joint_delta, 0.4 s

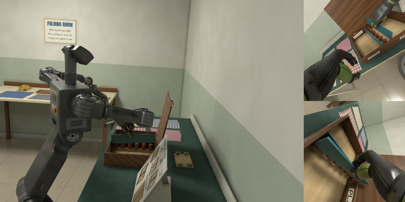R joints 78 15 -104 116 22 -77 47, 428 48 132, 46 -27 -85, 54 84 3, 0, tips 14 40 125, 22 54 124, 6 54 124, -10 43 56, -22 42 51. L joints 57 109 -62 127 106 -46 -16, 333 378 249, -1 -1 -100, -85 52 0, 30, tips 15 -25 125, 23 -69 126, 6 -70 126, -10 -41 66, -21 -39 60. Torso joints 473. Base. Camera -321 -1453 777, 50 84 -23, 86 -50 6

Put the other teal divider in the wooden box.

R504491489493501497509500t508543474i498484493m498477484r500499500l500500500 L500500500500500500499501t500500500i500499499r500500500l500500500 B500500500
